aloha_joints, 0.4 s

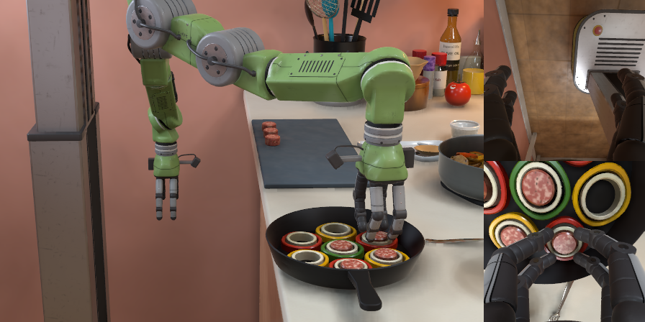R joints 40 16 45 36 41 -120 -97, 480 -532 952, 0 0 -100, -13 99 0, 23, tips 19 -20 147, 18 19 147, -18 20 147, -18 -19 147. L joints 87 -62 64 44 14 -54 18, 86 283 679, 0 0 -100, 0 -100 0, 126, tips 18 74 147, 18 -74 147, -18 -74 147, -18 74 147. Torso joints 828. Base. Camera 211 -1710 1455, 4 95 -31, 100 -4 0
[1.510, -1.083, 1.110, 0.775, 0.247, -0.935, 0.307, 1.00, 0.018, 0.074, 0.147, 0.018, -0.074, 0.147, -0.018, -0.074, 0.147, -0.018, 0.074, 0.147, 0.694, 0.285, 0.777, 0.633, 0.709, -2.087, -1.686, 0.18, 0.019, -0.020, 0.147, 0.018, 0.019, 0.147, -0.018, 0.020, 0.147, -0.018, -0.019, 0.147, 0.828, 0.000, 0.000, 0.000]

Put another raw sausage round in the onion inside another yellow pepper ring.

[1.511, -1.064, 1.096, 0.762, 0.244, -0.927, 0.303, 1.00, 0.018, 0.074, 0.147, 0.018, -0.074, 0.147, -0.018, -0.074, 0.147, -0.018, 0.074, 0.147, 0.610, 0.119, 0.947, 0.759, 0.835, -2.295, -1.474, 0.21, 0.019, -0.021, 0.147, 0.018, 0.021, 0.147, -0.018, 0.021, 0.147, -0.018, -0.021, 0.147, 0.832, 0.000, 0.000, 0.000]
